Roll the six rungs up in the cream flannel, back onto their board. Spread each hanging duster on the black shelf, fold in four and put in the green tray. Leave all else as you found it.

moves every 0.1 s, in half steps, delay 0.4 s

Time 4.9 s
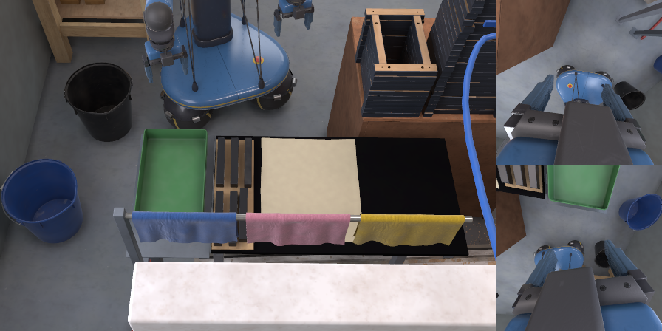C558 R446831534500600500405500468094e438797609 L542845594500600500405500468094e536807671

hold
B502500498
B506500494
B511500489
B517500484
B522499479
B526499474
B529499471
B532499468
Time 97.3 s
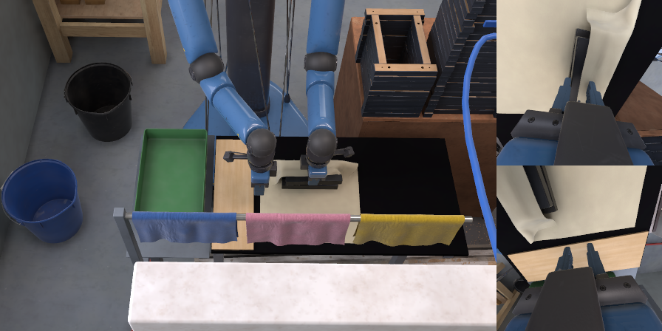C558 R513869460500600500499500400030e475818529 L554874472500599514499486599032e559826543

R502496490 L502480496
R500496489 L504480493497500500500
R502496484 L509482489497500500500
R505494479 L518482478494500500500
R504494475 L526482464494502500497
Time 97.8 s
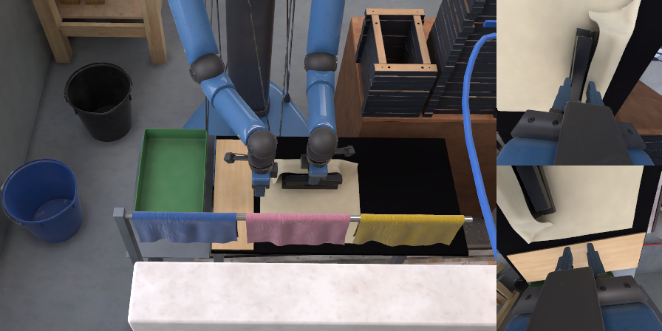C558 R514868458500600500499500400030e476817528 L554872472500599513499487599032e559827543

R504492469 L535484450494502500500
R504490463 L543486443494502500500
R505490459 L547486439493502501500
R504490458 L546486438492500500500
R504490458 L544488439493500498500
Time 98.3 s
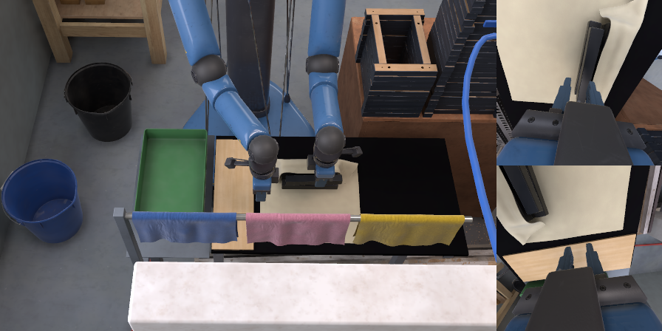C558 R514867453500600501499501400027e477814524 L559867465500600509500491600032e560825539

R504490458 L544490442
R505490459 L546492438497500500500
R505490462 L548494435494500500500
R502492468 L547494436
R502492473 L541494442497500500500
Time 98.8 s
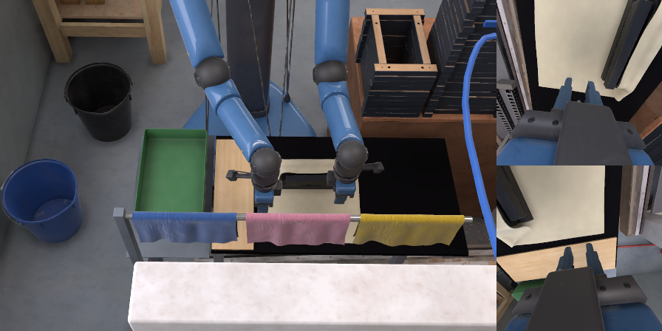C558 R516865441500600501499501400027e480806514 L571864448500600504501496600029e564820526

R502494482 L532494456497500500500
R502496490 L521496469
R502498496 L510498485497500500500
hold
R500498500
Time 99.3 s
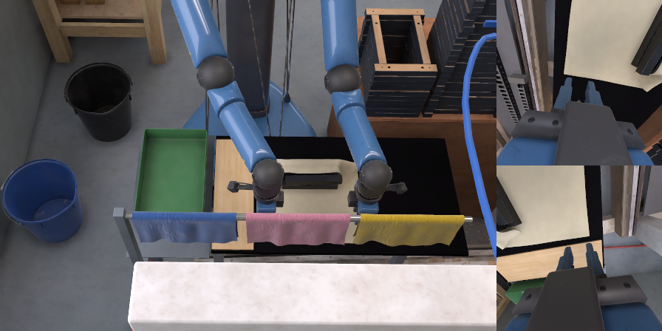C558 R516863433500600501499501400027e483795504 L583863433500600502501498600029e570809511

hold
hold
R500508500e499512501 L500508500e500510500
R500524500e499528501 L500524500e500526500
R500540500e499540501 L500540500e499540501
R500550500e500544500 L500550500e499544501
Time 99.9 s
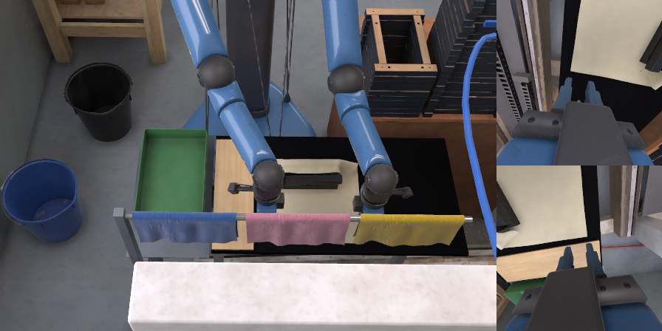C558 R517862431500600500499500400027e484793503 L586862429500600500501500600029e572806507

R500554500e500542500 L500554500e499544501
R500548500e500542500 L500548500e500542500
R500542500e500542500 L500540500e500542500
R500532500e500546503 L500532500e499542501
R500518500e498538504 L500518500e499532501
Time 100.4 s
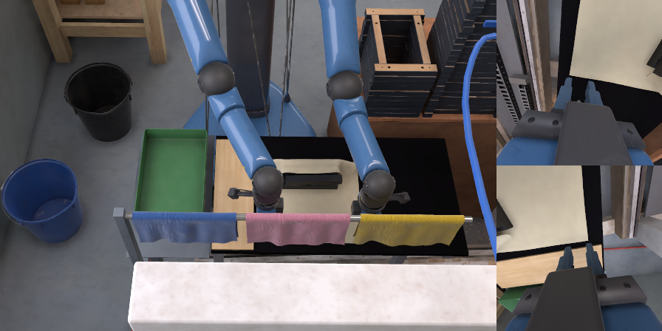C558 R517871431500600500499500400027e484801503 L586871429500600500501500600029e572813507

hold
hold
hold
hold
hold
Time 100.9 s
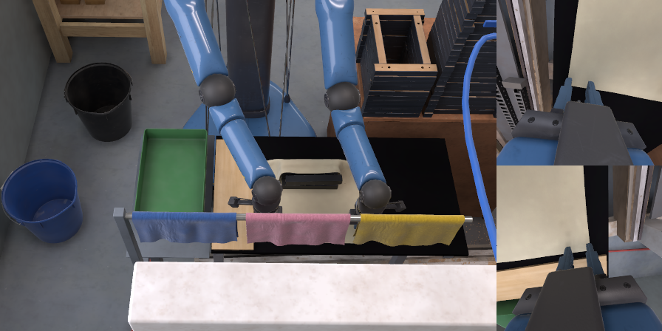C558 R517881431500600500499500400027e484812503 L586881429500600500501500600029e572824507

R500502500 L500502500
R500504500 L500504500
R500508497 L499508499
R499512496 L500512497
R497514497 L500512497
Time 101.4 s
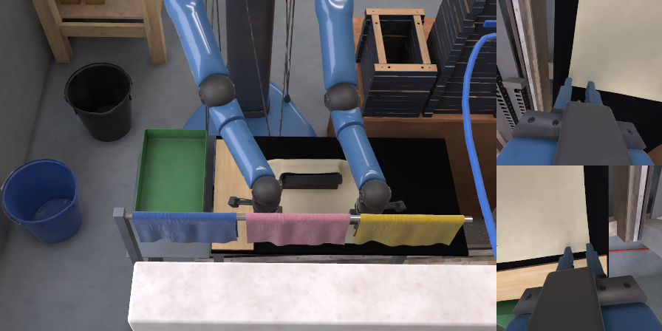C558 R517881431500600500499500400027e484812503 L586881429500600500501500600029e572824507

R499512499 L500512497
R500508497 L500510497
R500506497 L500506497
L500504500500500500497
R500504500499500499493 L500504500500500500490
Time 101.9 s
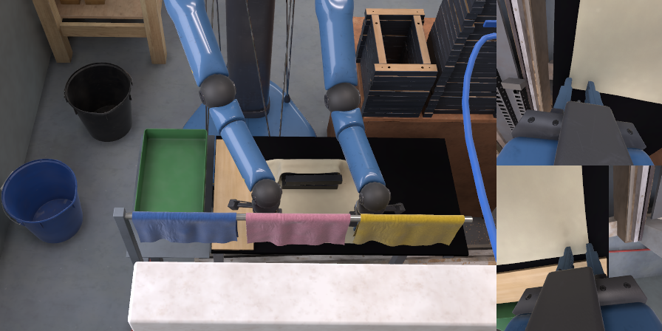C558 R516884430500600501499501400027e484811502 L586884428500600500501500600029e572824507

R500504503 L500504500500500500490
R500504503500500500490 L500504503501500499493
R500504506 L500504506
R498504507500500500491 L500504508500500500491
R500504508 L500504508
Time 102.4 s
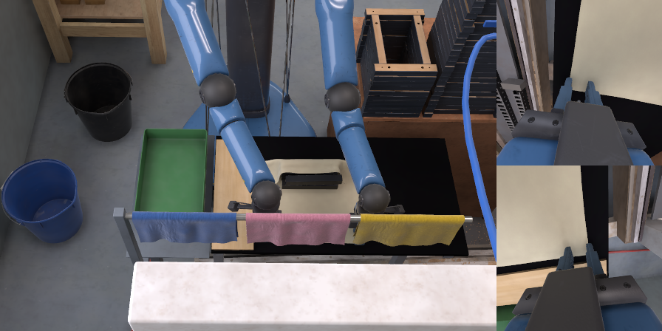C558 R516885430500600500499500400027e484810501 L586885428500600500501500600022e572823506

R500504508501500501497 L501504510500500500497
R500504508 L501504510
R500504508500500500495 L501504507500500500495
R500504508 L500504506
L500504506
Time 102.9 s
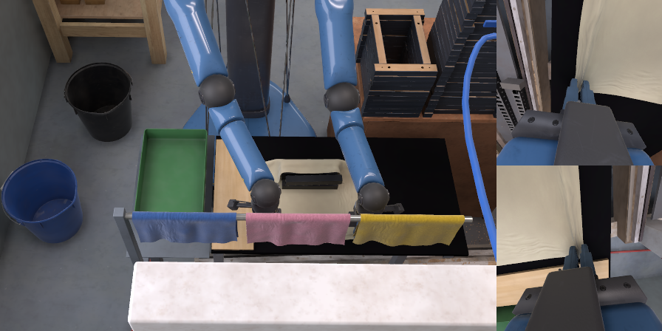C558 R516885431501600500499500400010e483812503 L585885429500600500501500600010e572825507

hold
hold
hold
hold
hold
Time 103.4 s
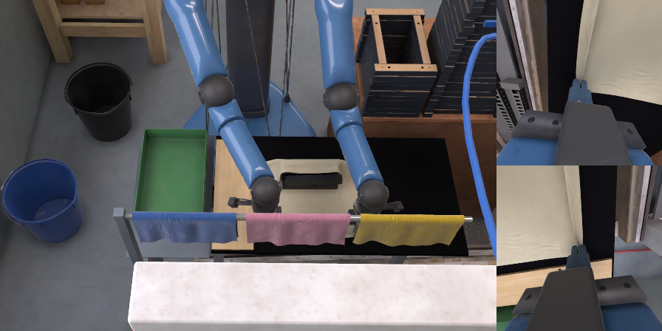C558 R516885433500600500499500400002e483815505 L585885430500600499501501600002e571826509

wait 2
R500496503500500500500 L501498504
R498490504497500500500 L501490504497500500500
R497478503494500500500 L503476503494500500500
R497468506493500501500 L501466504493500501500
R498464504490500501500 L501462507492500500500
R498464504490500501500 L503462506489500500500
R498464507487500501500 L503462509489500500500
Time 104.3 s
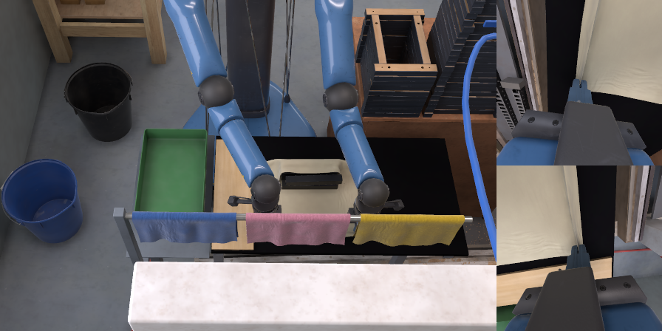C558 R516884433500600499499499400002e483816506 L586884431500600499501501600002e571827510

R498462513484500501500 L501462513486500500500
R498460518482500501500 L501458518480500499500
R499458523482500501500 L502454523479500501500
R499458525479502501500 L502456526479500501500
R499460525479500501500 L502460528479500498500
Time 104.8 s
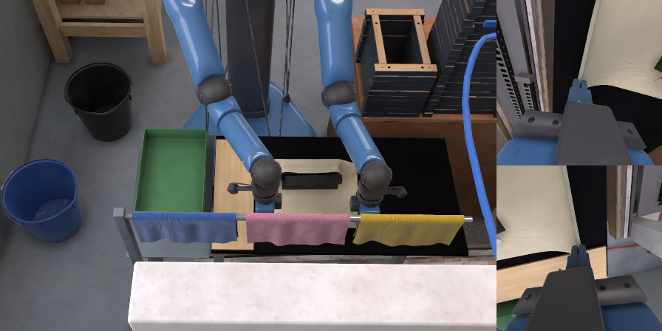C558 R516873435500599487499487401002e481823512 L586873433500599488501512599002e571831515

R499464528479500501500 L501462530479500498500
R498466532479500501500 L501464533479500501500
R499468537480500502500 L502466537479500501500
R499470537480500502500 L502468540480500499500
R499474540482502501500 L502472540480500499500
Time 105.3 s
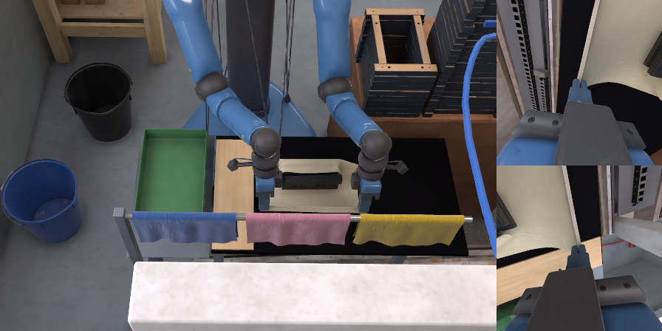C558 R516862441500595468499468405002e479833524 L586861439500595469502531595002e570839527

R499478542483502500500 L502476542482500501500
R499482545482500501500 L502480548483500500500
R502486548482500501500 L501484551483500500500
R501488551484500501500 L503486552483500500500
R500490552487500501500 L503490555486500500500
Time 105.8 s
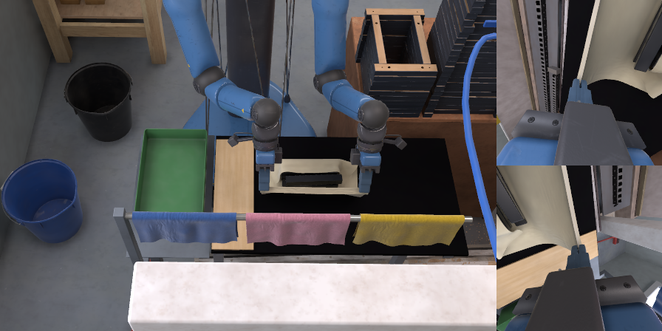C558 R516854452500587451498451413002e476840536 L586853450499587451501549587002e568845541

R499494551 L501494554
R500498550497500500500 L501498551497500500500
R500504547 L503504550
R500510547501500501500 L502510548
R500512544 L502514545501498499500
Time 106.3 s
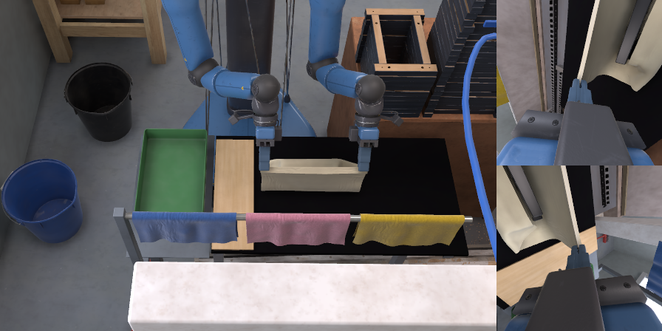C558 R516850464500580440499440420002e471845550 L586849463499580440502560580002e564849559

R499514542503500500500 L503516544504498499500
R499520540506500500500 L502520542506500500500
R500524538508500500500 L502526540506500500500
R500530535510500502500 L502530537508500500500
R501534533510502502500 L502534534510500499500
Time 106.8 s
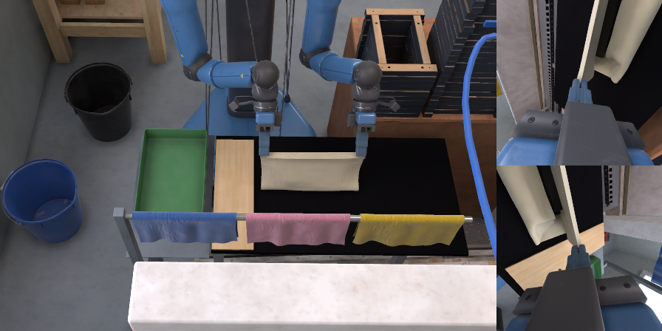C558 R517852478500579439499439421002e466847558 L586851478500580439501561580002e559849572

R501534527511502500500 L502536528510500499500
R499532520510500499500 L502534523510500499500
R500532514508500500500 L501530516510500499500
R500532511508500500500 L501530513508500500500
R500530511508500500500 L501530510508500500500
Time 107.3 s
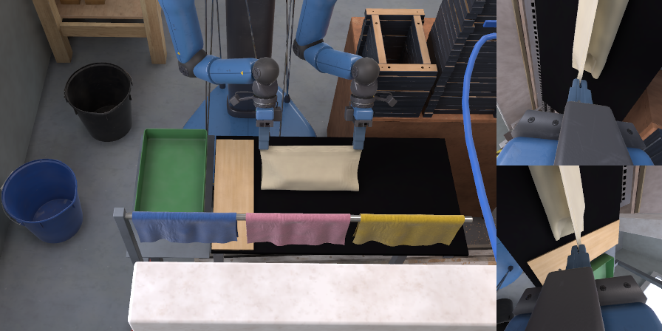C558 R517859488499584445499445416002e462848563 L587859488499584445501555584002e554848581

R498528510508500500500 L501530510507498499500
R498528507508500500500 L501526507507498499500
R498526504506500500500 L500524506506500500500
R500526503506500500500 L501524504504500499500
R500524503506500500500 L501524504504500499500
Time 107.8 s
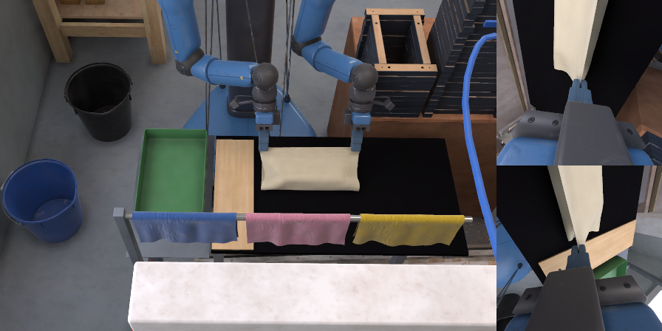C558 R517867492499588452499452412002e460849565 L587867492499588453501547588002e553847584

R499520501 L500520503
R499514501503500500500 L501512501503500500500
R500508500 L501506501
hold
hold
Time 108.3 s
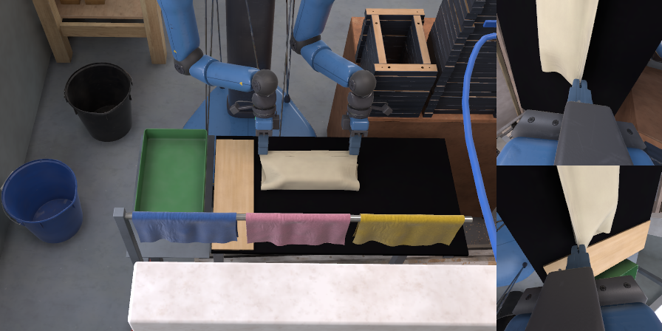C558 R517874493500590456499456410002e458849565 L587874493500590457501543590002e552847586

hold
R499504501 L500500500
R499506501 L500504500
R500508500 L501506499
R500510500 L501508499
R499512501 L501510499
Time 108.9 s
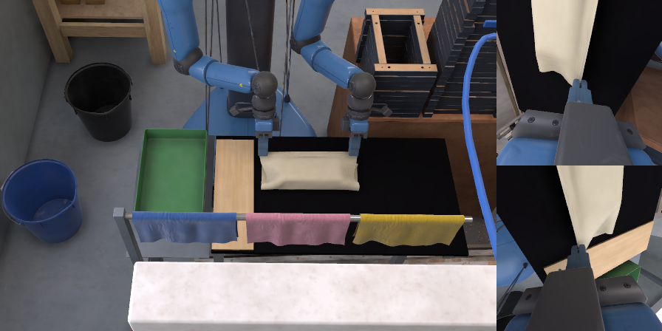C558 R517875493500590457499457410002e458849566 L587876494499591458501542591002e552847586

R499512501 L501510501
R500510500 L501506501
R500506500 L501504499
L501502499
hold
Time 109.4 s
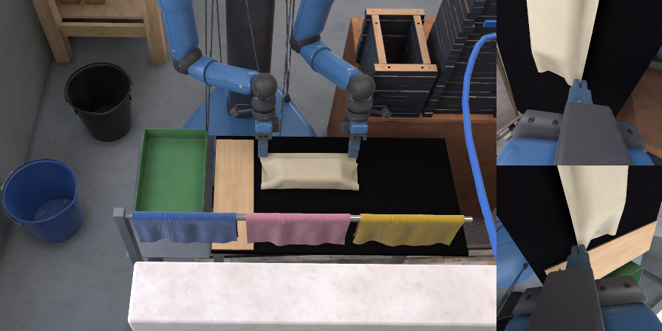C558 R517878494500590457499457410002e457849566 L587878493499591458501542591002e552847586

hold
hold
R499502501501500501511 L501500501500500500511
R499502501501500501525 L501498501500500500525
R500500503 L501498504
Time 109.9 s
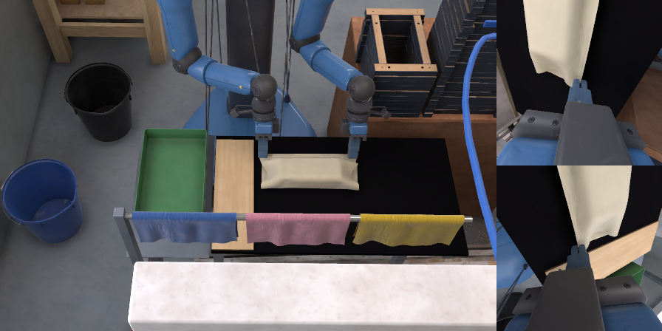C558 R517879494500590457499457410002e457849566 L587879493499591458501542591002e552847587

R501498504500500500532 L501498504500500500538
R501498504
R500498506
R498498504
R496498504
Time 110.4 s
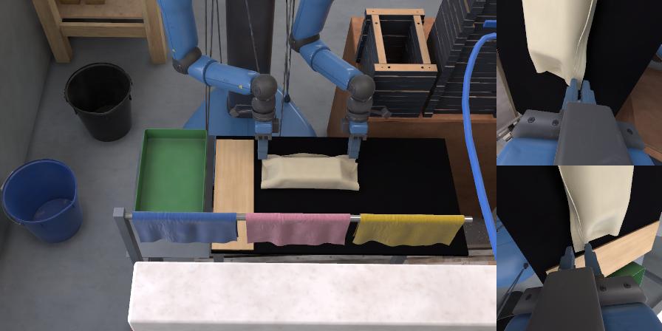C558 R517879494500591457499457410030e457849566 L587879494499591458501542591018e551847587

R497498503
hold
hold
hold
hold
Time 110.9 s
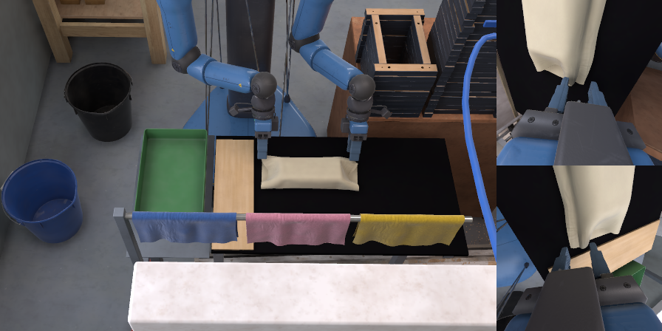C558 R516878495500590457499457410040e456849567 L587879494499591458501542591040e551847587

hold
R500498500 L500498500
R500490500e501490499 L500490500e500488503
R500474500e501472499 L500474500e500472503
R500460500e501460499 L500458500e501460501
R500450500e503458497 L499450501e501458499
R500448500e503458497 L500448500e501460499
R499456501e501460499 L500454500e500460500
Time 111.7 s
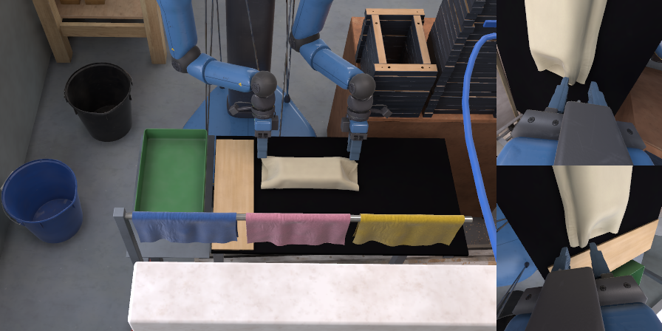C558 R516877495500590457499457410040e456848567 L587877494499591458501542591040e551846587

R500462500e500460500 L500462500e501460501
R500470500e499460501 L500472500e498460504
Re499472501 L500486500e498472504
hold
hold
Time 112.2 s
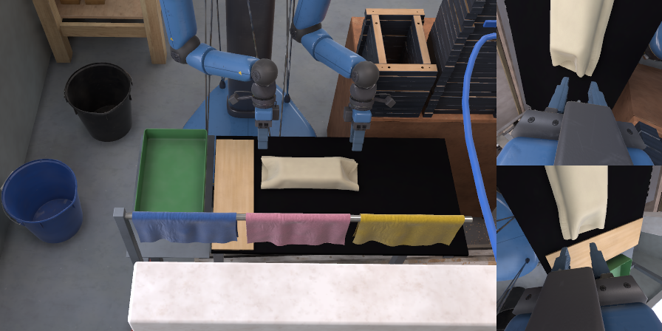C558 R516864495500590457499457410040e457837567 L587864494499591458501542591040e551835587

L500498500
R500496500
L500498500501500499507
R493496498 L496500496
R485494493497500500500 L489500491504500499513
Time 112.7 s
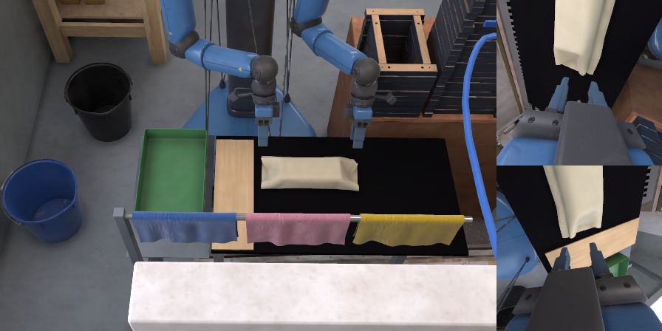C558 R516861495500590457499457410040e456831567 L587862494499591458501542591040e551829587

R471488486493500501500 L479502484508500500500
R459482483489500500500 L471504478511500500515
R448478477486500500500 L465506475514500500500
R443476474484500501500 L461506473516500499506
R438474473483500502500 L458506471517498500500
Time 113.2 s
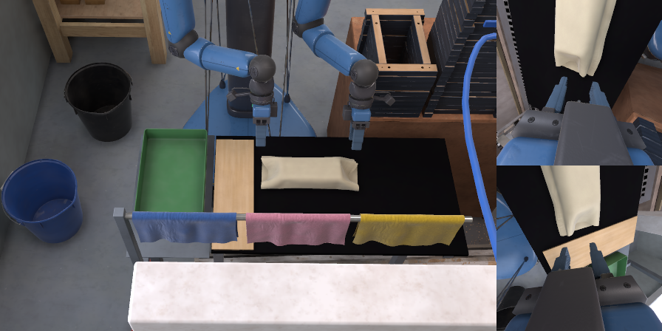C558 R514860494500590456499456410040e455832568 L585862493500592460502540592052e552829586

R436472473482500501500 L458508473517500500506
R436470473482500501500 L460508478516500499500
R436468473482498501500 L461506482514500500506
R431464471477494499500 L461506485514500500500
R423460468475492499500 L457506486517500500505
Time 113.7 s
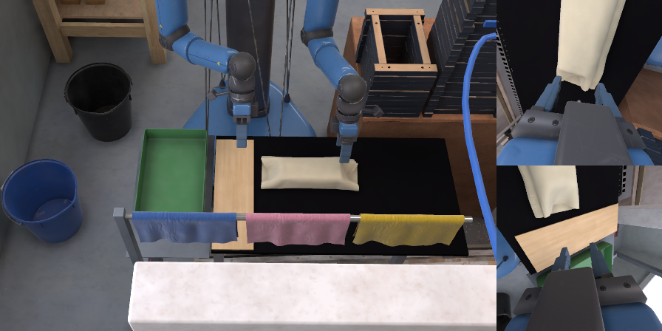C558 R499854488499583444499444417040e448831575 L575864485500597474501526597072e559831577

R416456467472488499500 L452508487517500500500
R415454465472484499500 L454508486514500500506
R415452465470484498500 L458508488513500502500
R417452468472484496500 L463508491511500500504
R426458471475484496500 L475510494508500500500
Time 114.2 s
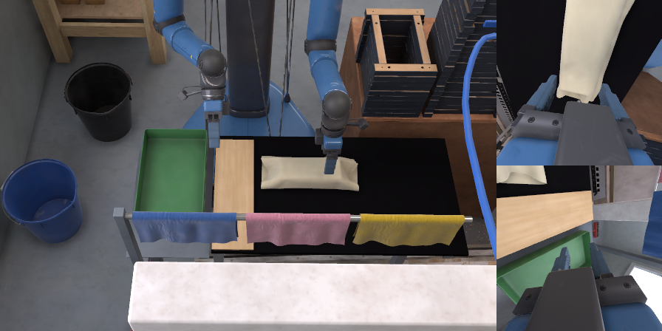C558 R479844479504570428503428430040e443829588 L563866481501599489501511599083e561832565

R436462476477486497500 L485510495506500500500
R454472483482490498500 L493512498
R471480489489492500500 L497512500
R486488494494496500500 L500508500
hold
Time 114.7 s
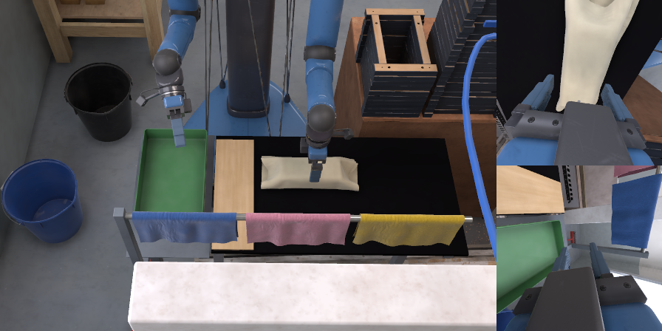C558 R457832471518549415509413452040e455827597 L554868478501600499501501600093e560831556

hold
hold
L500502500
L500508500
L500514503
L500518503
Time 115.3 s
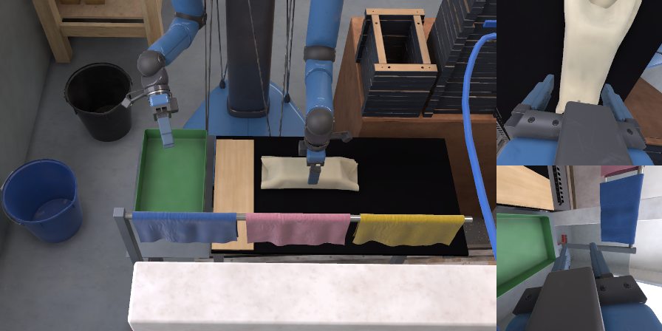C558 R451828469522542412511409459040e460828593 L553871478501600500501500600093e560831555

L500524500
L500526500
L501526501
L500526500
L500524500
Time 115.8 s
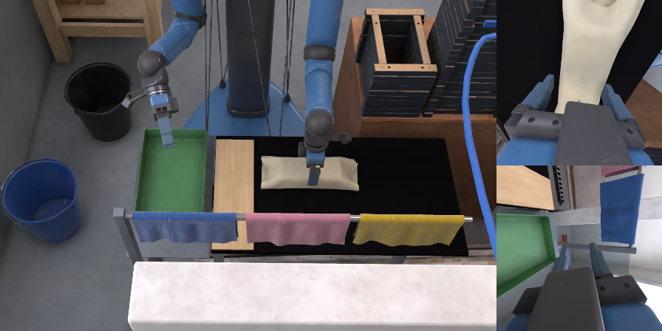C558 R451828469522542412511409459040e460828593 L553873478501600500501500600093e560831556

L500520500
L500516500
L500510500
hold
hold
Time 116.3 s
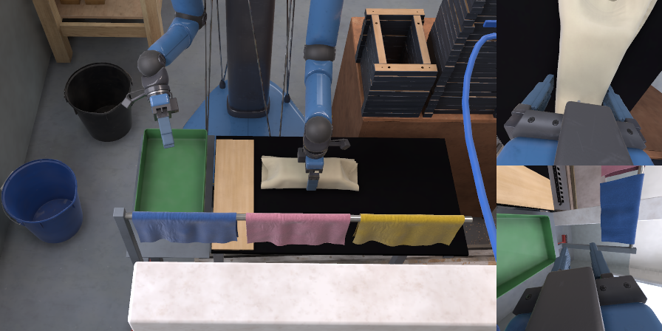C558 R451828469522542412511409459040e460828593 L553881478501600500501500600093e560831557

L500500500
hold
L500500500500500500495
hold
hold
